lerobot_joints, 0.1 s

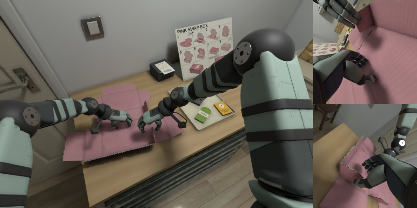R joints 126 11 6 103 -33 -19 -77, 467 -79 82, 1 9 -100, 10 99 9, 44, tips 13 11 104, 18 68 105, 4 68 105, -11 69 102. L joints 105 1 10 67 -32 -29 -71, 559 36 15, 6 -1 -100, -2 100 -1, 46, tips 13 -10 104, 18 -68 105, 3 -68 105, -10 -68 102. Torso joints 765. Base. Head -14 49. Camera 127 -20 636, 64 -16 -75, -25 -97 0
{"right_j1.pos": 125.9, "right_j2.pos": 11.0, "right_j3.pos": 6.1, "right_j4.pos": 102.8, "right_j5.pos": -33.0, "right_j6.pos": -19.4, "right_j7.pos": -77.3, "right_grip.pos": 55, "right_thumb_x.pos": 12.5, "right_thumb_y.pos": 11.1, "right_thumb_z.pos": 104.2, "right_index_x.pos": 17.8, "right_index_y.pos": 67.8, "right_index_z.pos": 105.1, "right_middle_x.pos": 3.6, "right_middle_y.pos": 67.6, "right_middle_z.pos": 104.9, "right_ring_x.pos": -10.5, "right_ring_y.pos": 68.7, "right_ring_z.pos": 101.9, "left_j1.pos": 105.0, "left_j2.pos": 1.2, "left_j3.pos": 10.2, "left_j4.pos": 67.3, "left_j5.pos": -31.7, "left_j6.pos": -28.8, "left_j7.pos": -71.1, "left_grip.pos": 57, "left_thumb_x.pos": 12.7, "left_thumb_y.pos": -10.0, "left_thumb_z.pos": 103.8, "left_index_x.pos": 17.8, "left_index_y.pos": -68.4, "left_index_z.pos": 105.1, "left_middle_x.pos": 3.3, "left_middle_y.pos": -68.2, "left_middle_z.pos": 105.2, "left_ring_x.pos": -10.3, "left_ring_y.pos": -68.5, "left_ring_z.pos": 102.3, "t1.pos": 764.9, "forward.pos": 0.0, "left.pos": 0.0, "turn_left.pos": 0.0, "pan.pos": -14.3, "tilt.pos": 48.7}

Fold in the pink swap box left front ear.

{"right_j1.pos": 128.4, "right_j2.pos": 11.9, "right_j3.pos": 6.9, "right_j4.pos": 99.2, "right_j5.pos": -33.8, "right_j6.pos": -25.6, "right_j7.pos": -74.5, "right_grip.pos": 56, "right_thumb_x.pos": 12.2, "right_thumb_y.pos": 10.3, "right_thumb_z.pos": 104.2, "right_index_x.pos": 17.8, "right_index_y.pos": 68.0, "right_index_z.pos": 105.1, "right_middle_x.pos": 3.6, "right_middle_y.pos": 67.8, "right_middle_z.pos": 104.9, "right_ring_x.pos": -10.5, "right_ring_y.pos": 69.0, "right_ring_z.pos": 101.9, "left_j1.pos": 103.1, "left_j2.pos": 0.8, "left_j3.pos": 9.8, "left_j4.pos": 66.1, "left_j5.pos": -31.1, "left_j6.pos": -29.1, "left_j7.pos": -71.4, "left_grip.pos": 56, "left_thumb_x.pos": 12.5, "left_thumb_y.pos": -10.9, "left_thumb_z.pos": 103.9, "left_index_x.pos": 19.1, "left_index_y.pos": -70.0, "left_index_z.pos": 106.0, "left_middle_x.pos": 3.3, "left_middle_y.pos": -68.5, "left_middle_z.pos": 105.2, "left_ring_x.pos": -10.4, "left_ring_y.pos": -68.3, "left_ring_z.pos": 102.3, "t1.pos": 763.9, "forward.pos": 0.0, "left.pos": 0.0, "turn_left.pos": 0.0, "pan.pos": -14.2, "tilt.pos": 48.7}
